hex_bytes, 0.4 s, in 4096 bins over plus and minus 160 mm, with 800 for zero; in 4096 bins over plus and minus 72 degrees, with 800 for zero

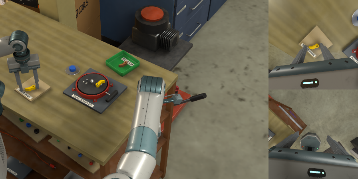R 60 1120 854, 0 100 0, 12 0 -99, 128. L -451 1355 1350, 0 100 0, 97 0 25, 60. Base. Camera 1382, 1 71 70, 100 -1 0

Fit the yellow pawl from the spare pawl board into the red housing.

8008008008008008000008087FB8008047FD800B7D800800800
